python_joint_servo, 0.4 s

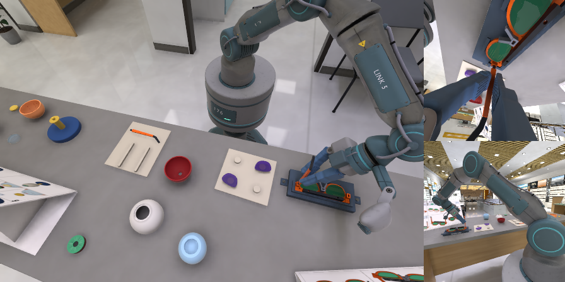R joints -60 42 78 -31 81 132, 429 439 77, 30 -49 -82, 87 49 2, 9. Torso joints 107. Base. Camera 761 366 644, -45 -33 -83, -54 84 -5
arm.servo_j([-1.048, 0.724, 1.357, -0.540, 1.410, 2.297])
arm.gripper.move(0.009)
torso.move(0.107)
base.move(0.000, 0.000, 0.000)

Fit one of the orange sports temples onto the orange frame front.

arm.servo_j([-1.046, 0.733, 1.362, -0.533, 1.397, 2.297])
arm.gripper.move(0.000)
